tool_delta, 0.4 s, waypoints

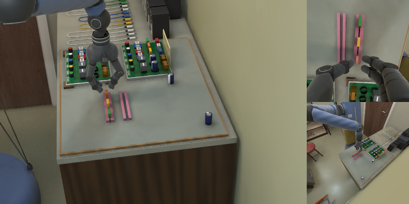R -203 1038 1534, 0 100 0, -99 0 -16, 19, tips 0 -22 177, 15 20 178, -15 20 178. Base. Camera 1112, -2 59 81, 100 3 0

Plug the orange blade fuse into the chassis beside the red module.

R500499527500500500499t500500500i500500500m500500500 B500500500
